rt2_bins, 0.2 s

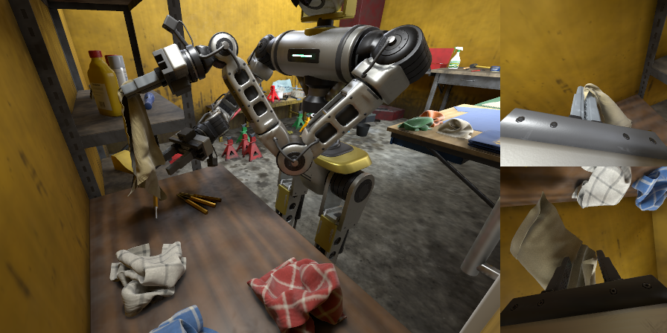R 503 -39 1005, 89 39 -24, -40 91 0, 48. L 538 -33 1189, 94 -16 -32, -30 -82 -49, 2. Base. Camera 590 516 1269, -46 -76 -46, -85 52 -2

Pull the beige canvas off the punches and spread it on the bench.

0 129 129 135 128 128 117 144 128 128 128 128 128 128 255 128 128 128
